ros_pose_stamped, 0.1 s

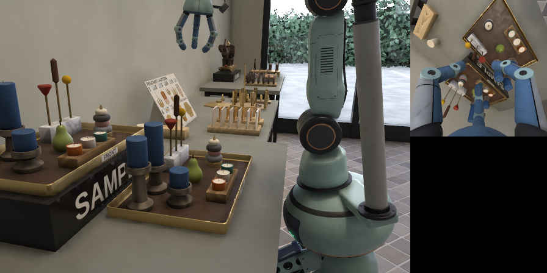R 337 -87 399, 11 -9 -99, 5 99 -9, 55, tips 0 -35 146, 31 18 147, -31 18 146. Base. Camera 391 941 428, -8 -95 -29, -100 8 1
pose: {position: {x: 0.3373, y: -0.0868, z: 0.3985}, orientation: {x: 0.023, y: 0.997, z: -0.045, w: 0.054}}
gripper: {position: 0.0550}
thumb: {thumb_x: 0.0000, thumb_y: -0.0354, thumb_z: 0.1463}
index: {index_x: 0.0306, index_y: 0.0177, index_z: 0.1465}
middle: {middle_x: -0.0310, middle_y: 0.0180, middle_z: 0.1463}
base: {forward: 0.0000, left: 0.0000, turn_left: 0.000}

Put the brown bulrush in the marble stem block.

pose: {position: {x: 0.3362, y: -0.0863, z: 0.4014}, orientation: {x: 0.023, y: 0.997, z: -0.045, w: 0.052}}
thumb: {thumb_x: 0.0000, thumb_y: -0.0355, thumb_z: 0.1463}
index: {index_x: 0.0307, index_y: 0.0177, index_z: 0.1465}
middle: {middle_x: -0.0310, middle_y: 0.0181, middle_z: 0.1462}
